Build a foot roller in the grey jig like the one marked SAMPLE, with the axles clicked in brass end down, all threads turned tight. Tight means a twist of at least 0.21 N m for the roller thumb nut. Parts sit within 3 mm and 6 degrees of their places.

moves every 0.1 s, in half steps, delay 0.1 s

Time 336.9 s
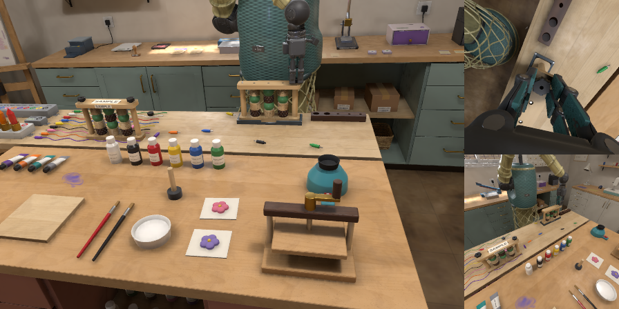C530 R555606574500600500497500400028e485475638

hold
hold
R500500500500492500510
R500500500500452500500
R500500502500410500500e437536468
R500500502500392500500e422550458
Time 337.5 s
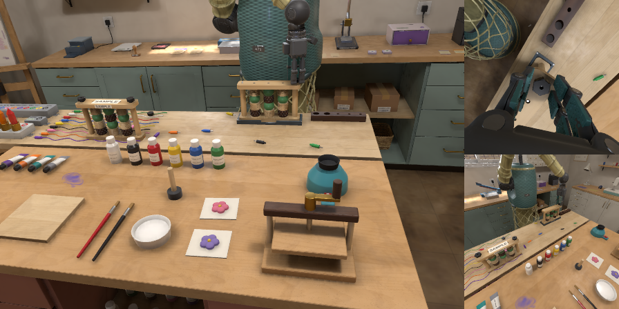C530 R555606574500600500521500402038e482476637

R500500500500388500500
R500500500500388500500e431558461
R502500500500390500500e435562462
R500500500500390500500e441562464
R500500500500388500500
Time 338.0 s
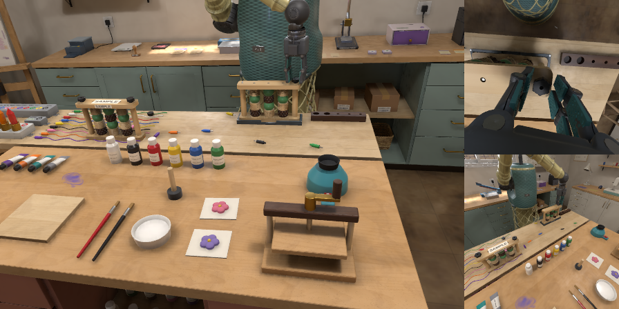C530 R555606574500600500595500469038e463491627

R502500500500388500500e457560470
R502498500500388502500e459562470
R500500500500388502500
R500500500502390500500e468556477
R502500502502392500500e470558477
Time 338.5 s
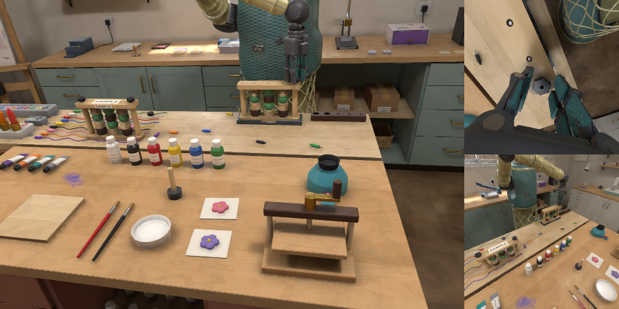C530 R554606574500600500574500567038e451506619

R500500500500394500500e474554479
R500500500500394500500e480550482
R502500500500392500500e481548484
R502502500500392500500e485546485
R500502500500394500500e485544487
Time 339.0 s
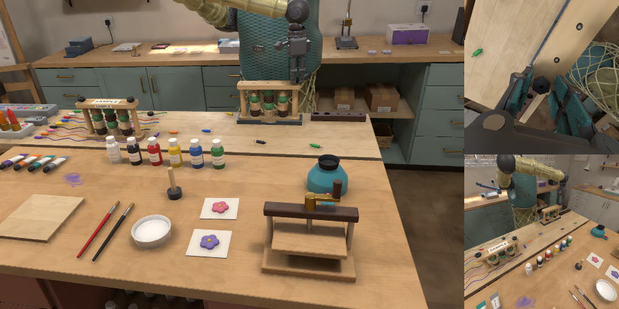C530 R555606574500600500483500598038e444521613

R500500500500394500500e487544487
R500500502500394500500e489542489
R500500500500394500500e491540489
R500500500500394500500e493538489
R500498500500394500500e493536491
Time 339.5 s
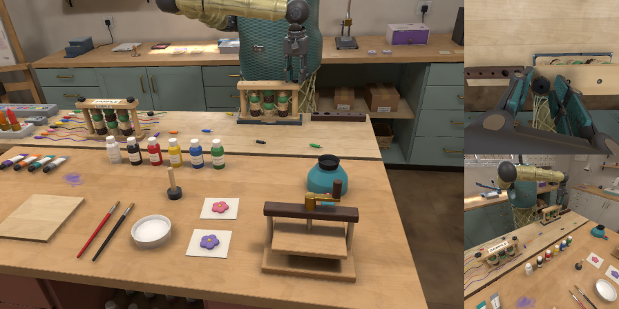C530 R554606574500600500408500539038e441533610

R500502502500394500500e495536491
R502500500500434500462
R500500500500518500500e502494500
R502500500500582500500e508474505
R500500500500604500500e507464509
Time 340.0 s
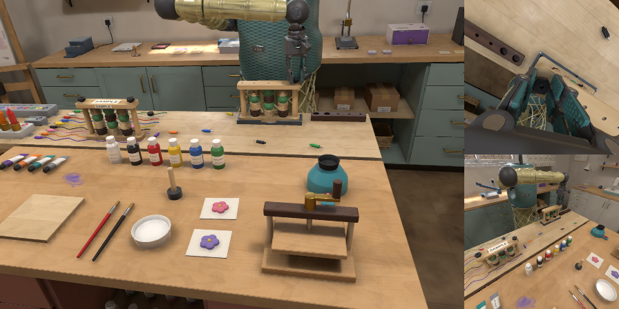C530 R554606574500600500400500501028e440538609

R500500500500606500500e509464509
R500500500500606502500e511460509
R500500502500608502500e511458511
R500500502500608500500e515458511
R500500500500606500500e515456513
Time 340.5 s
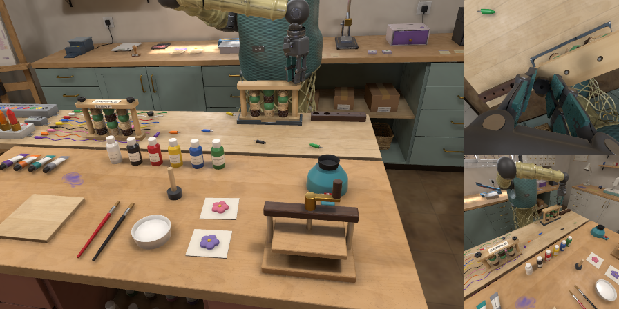C530 R555606574501600500447500585028e442528611

R500500500500606500500e517454514
R500500500500606502500e519454514
R500500500500606502500
R500500500500606500500e522450518
R500500502500608500500e524450518
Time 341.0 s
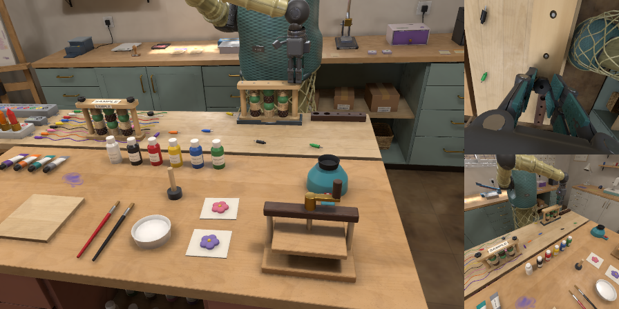C530 R555606574500600500542500591028e446516615

R500500502500610500500e528448521
R500500500500612500500e534444523
R500500500500612500500e538444524
R500500500500612500500e542442526
R500500500500612500500e547440529
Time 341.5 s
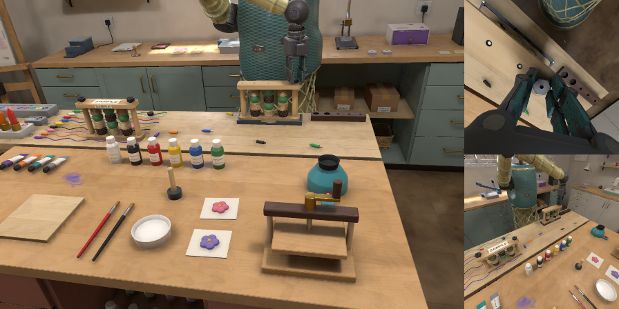C530 R555606574501600500599499510028e454501621

R500500500500612502500e553440531
R500500502500612502500
R500500502500612502500e563442536
R500500500500612502500
R500500500500612500500e573448539
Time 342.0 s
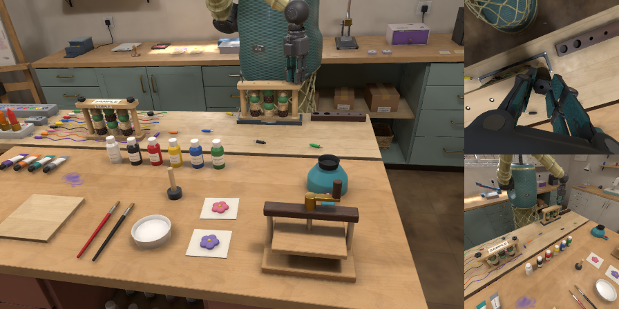C530 R555606574501600500558500419028e468486630

R500500500500608502500
R500500500500572502500e554468527
R500500500500530502500
R500500500
hold
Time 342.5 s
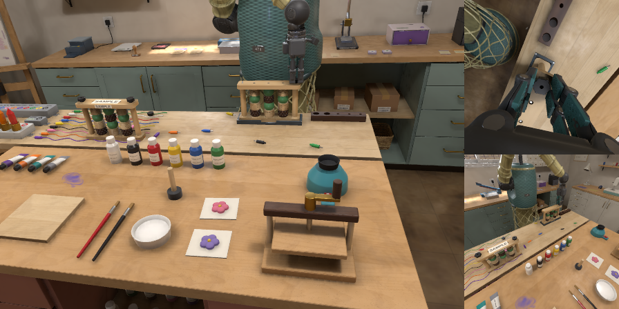C530 R555606574500600500498500400028e483476637

R500500500500496500510
R500500500500462500500
R500500500500420500500e445534471
R500500500500396500500e427548461
R500500500500392500500e427554461
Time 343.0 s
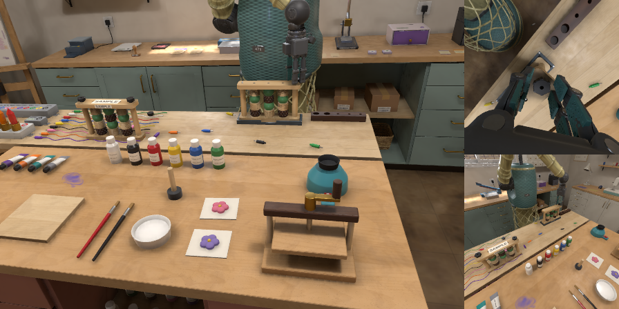C530 R555606574500600500536500407038e477479634

R500500500500392500500e433556461
R500500500500392500500e439558464
R500500500500392500500e447558467
R500502500500392500500e453558469
R502500500500392500500e457558470
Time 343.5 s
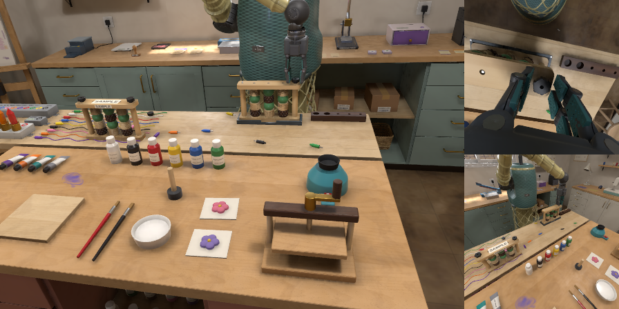C530 R554606574500600500598500482038e460494625

R502500502500392500500e460558472
R500500500500392500500e464558474
R500502500500392502500e470556477
R500502500500392502500
R502500502500392500500e476552482
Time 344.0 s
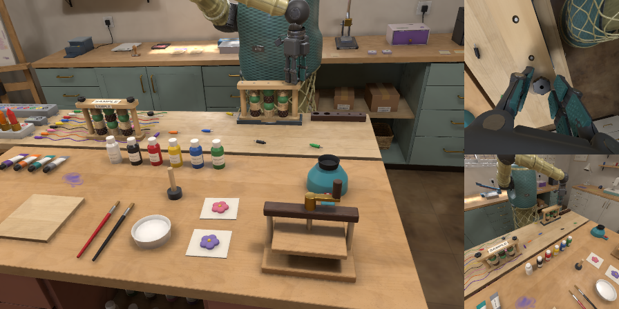C530 R554606574500600500567500574038e449510617

R502498502500392500500e476554482
R498502500500396500462
R500502500500454500500e491520493
R502500500500530500500
R502498500500570500500e513468509
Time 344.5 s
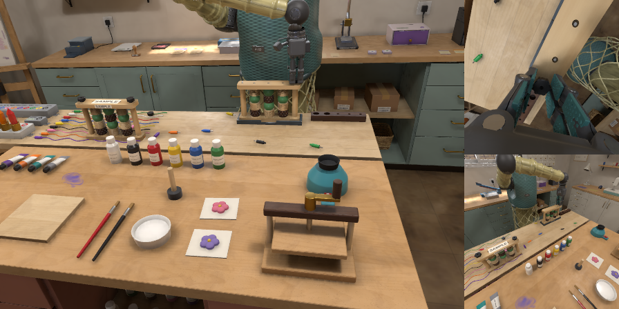C530 R554606574500600500501500600028e444521613

R502498500500580500500
R500498500500582500500e517464514
R500498500500580500500
R500498500500568500500e517468512
R500498500500556500500
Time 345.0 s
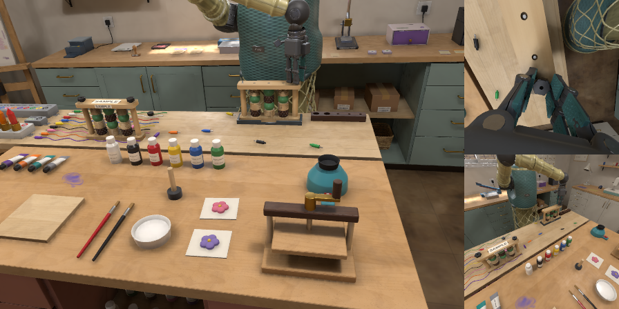C530 R555607574500600500570500571028e449512617

R500498500500550500500
R500498500500548500500e513478509
R500498500500548500500
R500498500500548500500
R500498502500548500500e515476511
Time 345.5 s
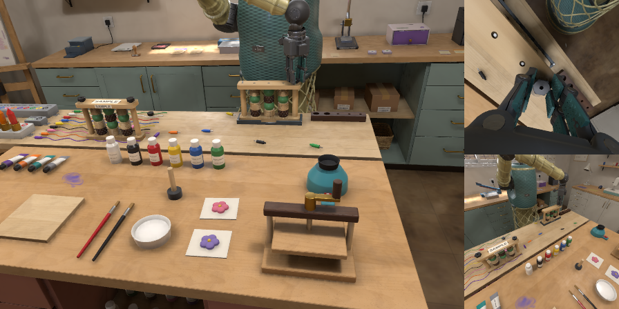C530 R555607574500600500595500531028e453505619

R500498502500548500500
R498498500500548500500
R498498500500548500500e517476512
R500498500500548500500
R500498500500548500500
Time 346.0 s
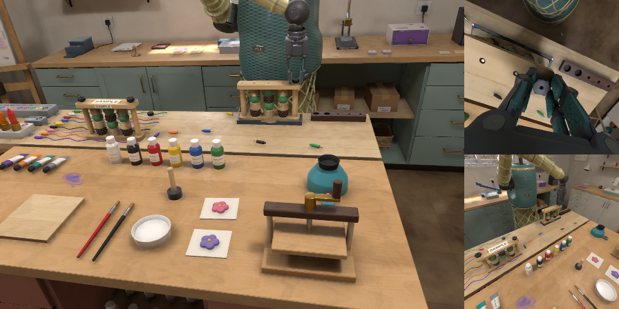C530 R555607574500600500599500487028e457498623

R500498500500538500500e515480511
R500498500500526500500
R500498500500518500500
R500498500498518500500
R500500500500498500500
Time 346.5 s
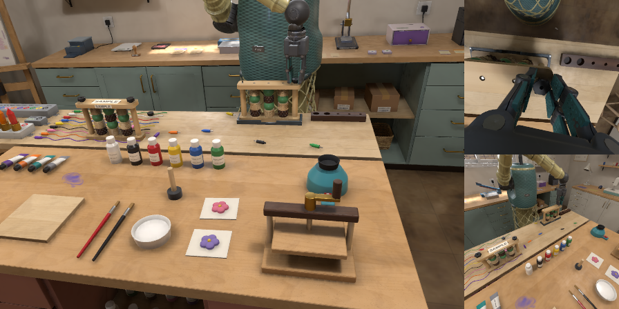C530 R555607574500600500592500461028e461493625

hold
R500500500
hold
hold
R500500500500518500500e506494505
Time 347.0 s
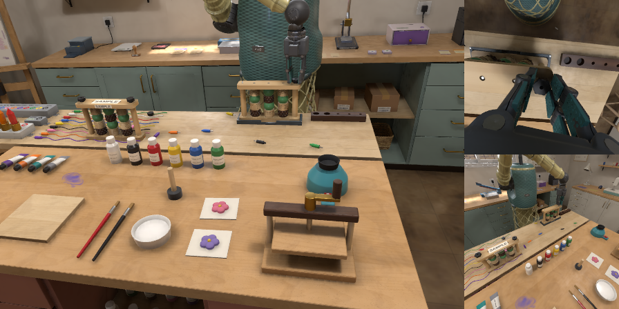C530 R555607574500600500593500462028e461493625

R500500500500536500500
R500500500500530500500
R500500500500514500500
hold
hold
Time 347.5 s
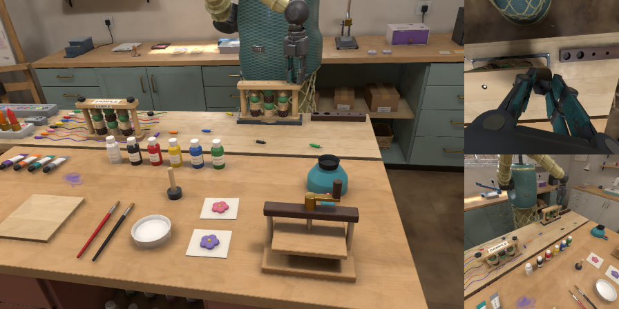C530 R555607574501600500585500447028e464491627

R500500500500502500514
hold
hold
hold
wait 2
R500484502
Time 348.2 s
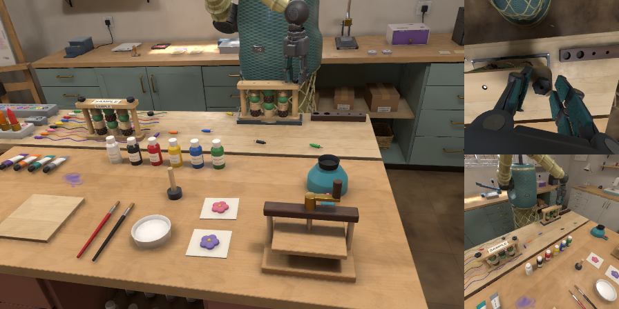C530 R555607574501600501584500446042e464490627

R494468503e485490511
R469458509500494500500e462488520
R440462514500488500500e439488532
R414478522500482500500e418496538
R397496526500478502500e406504539
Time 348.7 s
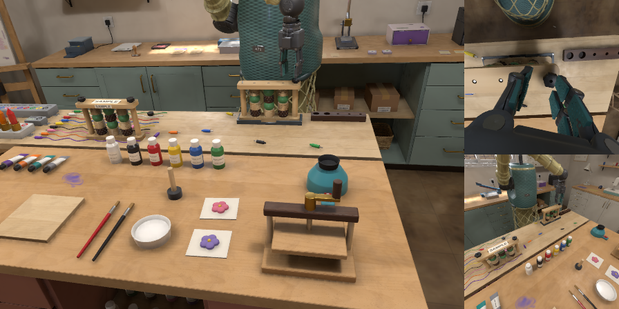C530 R550600575501600500586500449042e456488632

R391506528500478502500e402510541
R391508528502478500504e401512545
R393508530502478500500e403516549
R393510530500478502500e406520553
R391514528500478502500e408524556
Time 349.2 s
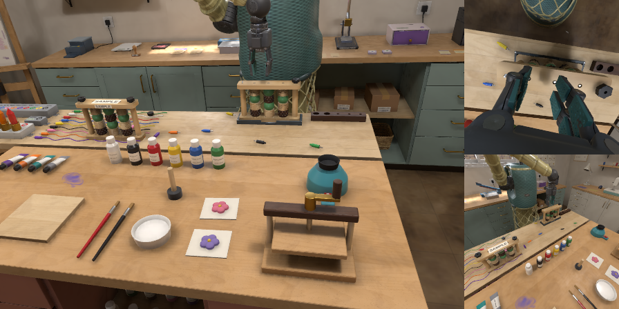C530 R522599582501600500594499467045e429490644

R391514528502478502500e410526558
R393518528502478502500e414528560
R395522526500478502500e418532562
R395524526500478502500e421536565
R393526528502478502500e425538567
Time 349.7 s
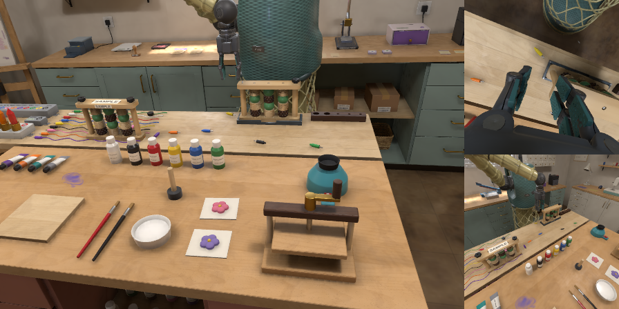C530 R490604590500600500599500489046e405498660

R395530528502478500500e429540568
R397532526500478500500e433544568
R397536526500478502500e437546568
R397536526500480502500e443548569
R397536524500480502500e449546571
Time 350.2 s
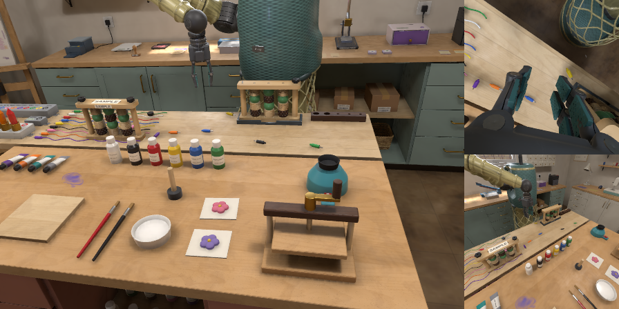C530 R462613598501600500599499510046e385510679

R399538525500480502500e453548572
R399538527502480502500e457548570
R397538526502478502500e461548571
R397538524500478502500e465548571
R399540527500480502500e471546570
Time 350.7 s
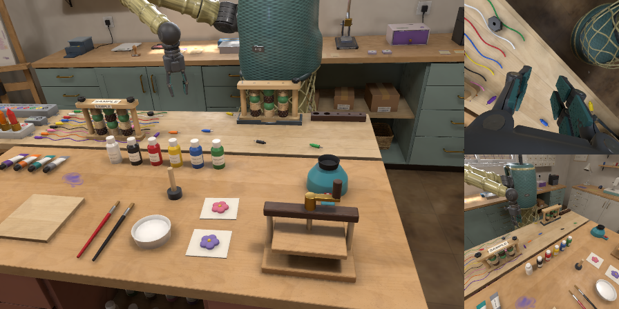C530 R434623605500600500595500530046e372524699

R399538527500480502500e475544568
R401538525500480502500e478544564
R409540523500480502500e483542555
R422540519500482502500e488536541
R449536511500488500500
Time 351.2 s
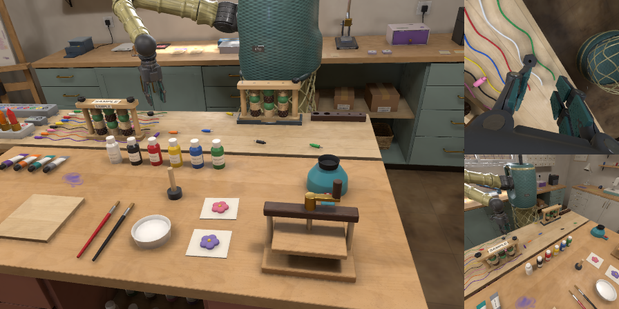C530 R409633611500600500589500546046e365537717

R474528503
R490518501
R498510500
hold
hold
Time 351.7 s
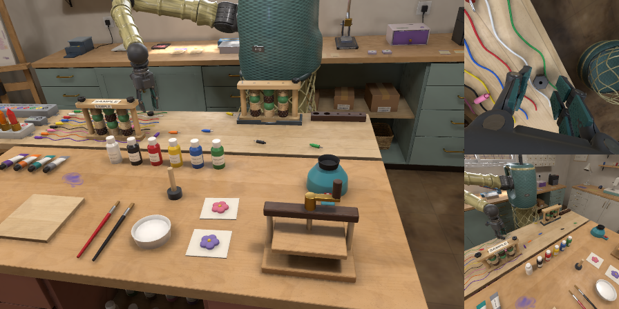C530 R399641613501600500585500552046e363541720

hold
R502500500
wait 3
R502512496
R505524492
R503530494
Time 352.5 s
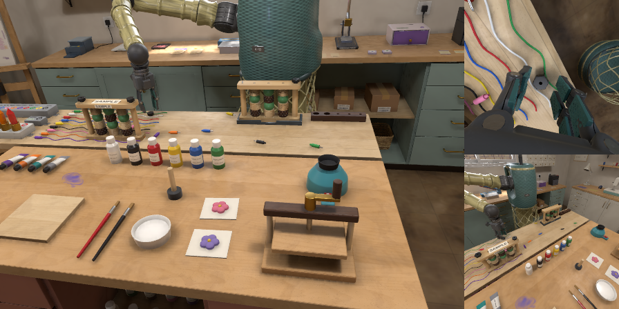C530 R399642613500600500585500552046e363541719

R502526496
R502516500
hold
hold
R500498500500498500460
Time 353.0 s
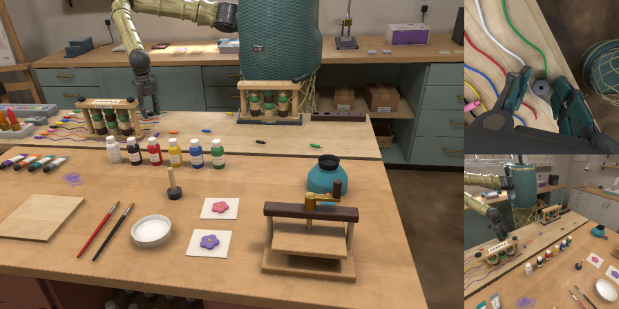C530 R399648612500600500585500552046e363542716

R500498500500498500460e500504500
R500500500500500502460e498508502
R502500500500500502472e500504496
R502500500500500500500
hold
